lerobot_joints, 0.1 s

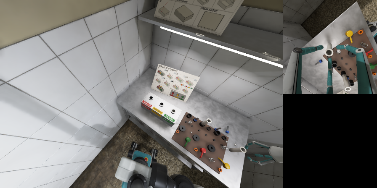R joints 90 97 -60 74 -95 110 63, 365 -699 162, 4 0 -100, -5 100 0, 54, tips 0 -34 199, 29 17 200, -29 17 200. Torso joints 270. Base. Camera 133 9 931, 51 17 -84, 31 -95 -1
{"j1.pos": 89.5, "j2.pos": 96.8, "j3.pos": -60.4, "j4.pos": 73.7, "j5.pos": -95.5, "j6.pos": 110.0, "j7.pos": 63.5, "grip.pos": 31, "thumb_x.pos": 0.0, "thumb_y.pos": -33.5, "thumb_z.pos": 199.4, "index_x.pos": 28.9, "index_y.pos": 16.9, "index_z.pos": 199.5, "middle_x.pos": -29.0, "middle_y.pos": 16.8, "middle_z.pos": 199.6, "t1.pos": 270.3, "forward.pos": 0.0, "left.pos": 0.0, "turn_left.pos": 0.0}

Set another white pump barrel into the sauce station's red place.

{"j1.pos": 93.0, "j2.pos": 94.8, "j3.pos": -63.5, "j4.pos": 72.6, "j5.pos": -96.6, "j6.pos": 111.0, "j7.pos": 61.1, "grip.pos": 31, "thumb_x.pos": 0.0, "thumb_y.pos": -34.3, "thumb_z.pos": 199.5, "index_x.pos": 29.8, "index_y.pos": 17.1, "index_z.pos": 199.5, "middle_x.pos": -29.1, "middle_y.pos": 16.8, "middle_z.pos": 199.6, "t1.pos": 269.9, "forward.pos": 0.0, "left.pos": 0.1, "turn_left.pos": 0.0}
